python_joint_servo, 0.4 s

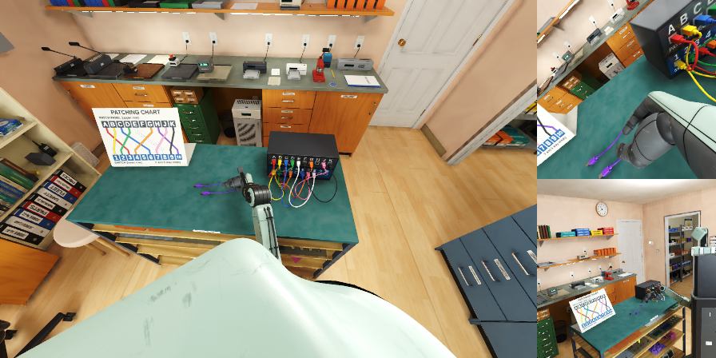R joints -70 5 115 19 -71 77, 165 584 947, -63 65 -42, 77 45 -45, 9, tips 19 36 148, 21 76 150, 8 53 90, -13 48 80. Torso joints 633. Base. Head 59 52. Camera 69 65 1606, 32 53 -79, 86 -51 0
arm.servo_j([-1.223, 0.095, 2.001, 0.333, -1.238, 1.345])
arm.gripper.move(0.009)
arm.move_thumb(0.019, 0.036, 0.148)
arm.move_index(0.021, 0.076, 0.150)
arm.move_middle(0.008, 0.053, 0.090)
arm.move_ring(-0.013, 0.048, 0.080)
torso.move(0.633)
base.move(0.000, 0.000, 0.000)
head.move(1.030, 0.907)

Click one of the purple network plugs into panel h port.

arm.servo_j([-1.229, 0.123, 1.946, 0.399, -1.198, 1.026])
arm.move_index(0.020, 0.076, 0.150)
